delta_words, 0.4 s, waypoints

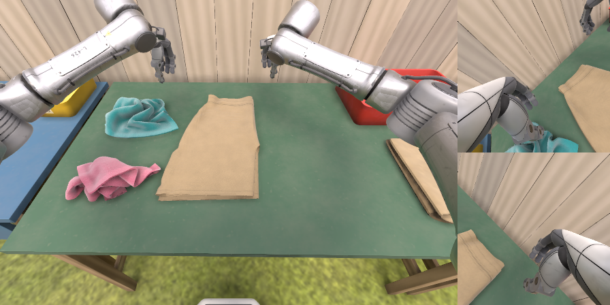R 143 375 718, 3 99 15, -19 -15 97, 43, tips 14 21 134, 25 80 135, 6 80 135, -11 81 132. L -201 352 642, 0 100 0, -21 0 -98, 43, tips 14 -21 134, 25 -80 135, 6 -81 135, -12 -81 132. Base. Head 0 49. Camera 545, 0 75 66, 100 0 0

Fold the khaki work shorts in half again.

R left 43 down 52 away 13 tipnear 8 ccw 1 tipleft 6t500500500m500499500r500500500 L right 106 down 69 away 77 tipnear 1 cw 1 tipright 4 close 1t499500500i500500500m500500500r500500500 B500500500 E500500
